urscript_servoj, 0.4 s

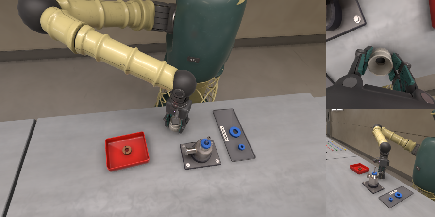R joints 113 33 72 125 -77 -75 -79, 550 -6 877, 1 1 -100, -23 -97 -1, 52. Torso joints 506. Base. Camera 931 20 1498, -57 -13 -81, -26 96 4
servoj([1.9732, 0.5695, 1.2612, 2.1844, -1.3443, -1.3037, -1.3797])
rq_move(138)
set_torso([0.506])
set_base([0.000, 0.000, 0.0000])

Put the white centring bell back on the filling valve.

servoj([2.0319, 0.5783, 1.3082, 2.1663, -1.2551, -1.3522, -1.4090])
rq_move(160)
set_torso([0.505])
set_base([0.000, 0.000, 0.0001])
